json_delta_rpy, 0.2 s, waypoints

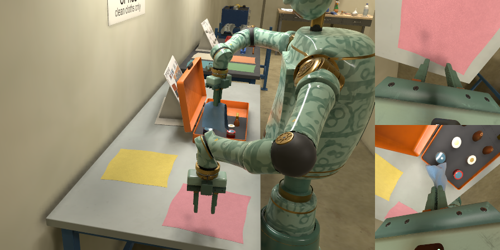R 352 -214 210, 0 1 -100, -59 -81 -1, 3. L 311 346 75, -1 0 -100, -99 -15 1, 40. Base. Camera 225 1215 726, 16 -90 -40, -98 -19 5

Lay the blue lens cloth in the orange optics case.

{"right": {"position": {"x": 0.8, "y": -85.2, "z": -0.3}, "rotation": {"roll": -0.7, "pitch": 0.0, "yaw": -14.1}, "grip": 0.04}, "base": {"forward": 0.0, "left": 0.2, "turn_left": 0.0}}
